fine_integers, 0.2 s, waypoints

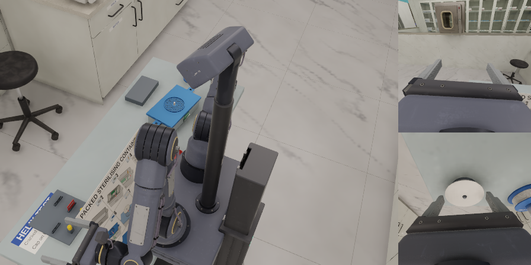R 189 -752 35, 7 -37 -93, 98 18 0, 102. L 249 413 419, 99 15 -7, 14 -98 -10, 110. Base. Camera -220 701 1421, 22 -61 -76, -91 -40 6
18887,-75218,3469,18124,21617,-3511,10175,24853,41328,41895,-21802,-594,-20167,11000,0,0,0

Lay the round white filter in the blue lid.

18882,-75248,3460,18117,21608,-3514,9775,24840,41299,41909,-21804,-607,-20176,11000,77,75,-5
